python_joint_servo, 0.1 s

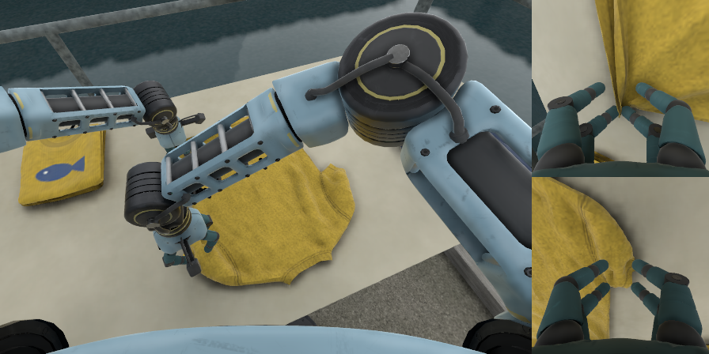R joints 104 -20 -115 90 -76 61 164, 284 151 65, 0 0 -100, -49 87 0, 30, tips 19 -23 131, 19 23 131, -19 23 131, -19 -23 131. L joints 91 39 -118 84 -108 56 -103, 587 251 28, 32 12 -94, -87 -35 -34, 40, tips 19 28 131, 19 -28 131, -19 -8 130, -19 9 130. Torso joints 693. Base. Head 0 57. Camera 124 2 580, 54 0 -84, 0 -100 0
right.servo_j([1.810, -0.347, -2.013, 1.572, -1.319, 1.060, 2.856])
right.gripper.move(0.030)
right.move_thumb(0.019, -0.023, 0.131)
right.move_index(0.019, 0.023, 0.131)
right.move_middle(-0.019, 0.023, 0.131)
right.move_ring(-0.019, -0.023, 0.131)
left.servo_j([1.596, 0.682, -2.067, 1.469, -1.881, 0.977, -1.798])
left.gripper.move(0.040)
left.move_thumb(0.019, 0.028, 0.131)
left.move_index(0.019, -0.028, 0.131)
left.move_middle(-0.019, -0.008, 0.130)
left.move_ring(-0.019, 0.009, 0.130)
torso.move(0.693)
base.move(0.000, 0.000, 0.000)
head.move(-0.001, 0.999)

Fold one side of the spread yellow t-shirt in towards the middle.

right.servo_j([1.805, -0.351, -2.017, 1.568, -1.321, 1.057, 2.856])
right.move_thumb(0.018, -0.023, 0.131)
right.move_middle(-0.019, 0.024, 0.131)
right.move_ring(-0.019, -0.024, 0.131)
left.move_middle(-0.019, 0.002, 0.125)
left.move_ring(-0.019, -0.003, 0.124)
